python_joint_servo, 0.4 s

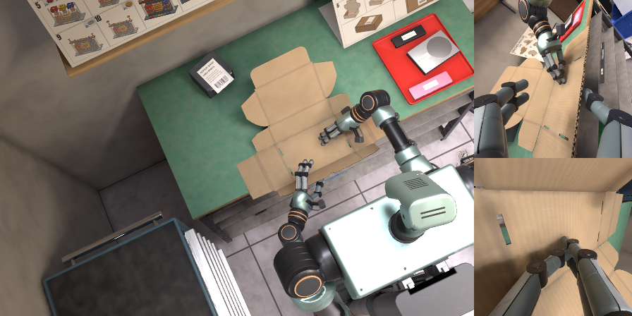R joints 6 -5 85 34 -88 -87, 459 -60 829, 4 62 -78, 4 78 62, 0, tips 0 23 139, 12 20 156, -12 19 155. L joints -36 -6 109 84 -46 -71, 357 50 904, 69 -69 -21, -49 -24 -84, 82, tips 0 53 145, 12 -46 146, -12 -46 147. Torso joints 801. Base. Camera -18 260 2571, 30 0 -95, -41 -90 -13
right.servo_j([0.112, -0.085, 1.476, 0.585, -1.540, -1.516])
right.gripper.move(0.000)
right.move_thumb(0.000, 0.023, 0.139)
right.move_index(0.012, 0.020, 0.156)
right.move_middle(-0.012, 0.019, 0.155)
left.servo_j([-0.636, -0.109, 1.904, 1.475, -0.796, -1.243])
left.gripper.move(0.082)
left.move_thumb(0.000, 0.053, 0.145)
left.move_index(0.012, -0.046, 0.146)
left.move_middle(-0.012, -0.046, 0.147)
torso.move(0.801)
base.move(0.000, 0.000, 0.000)

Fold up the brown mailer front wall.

right.servo_j([0.109, -0.092, 1.455, 0.552, -1.528, -1.514])
right.move_thumb(0.000, 0.033, 0.130)
right.move_index(0.012, -0.002, 0.151)
right.move_middle(-0.012, -0.004, 0.150)
left.servo_j([-0.437, -0.106, 1.907, 1.078, -0.830, -0.465])
left.gripper.move(0.064)
left.move_thumb(0.000, 0.043, 0.145)
left.move_middle(-0.012, -0.046, 0.146)
